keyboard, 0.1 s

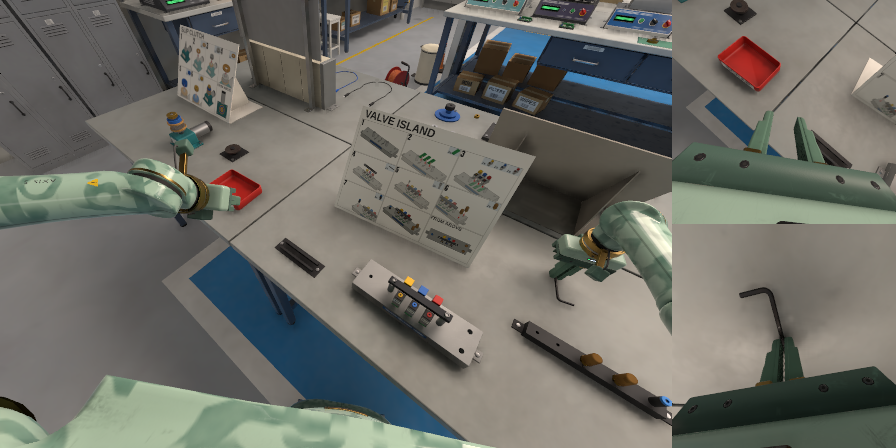R 570 589 303, 0 100 0, -92 0 39, 4. L -252 425 408, 9 77 64, 99 1 -15, 30. Base. Camera 601, 0 78 62, 100 0 0

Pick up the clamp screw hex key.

R> r7 x4
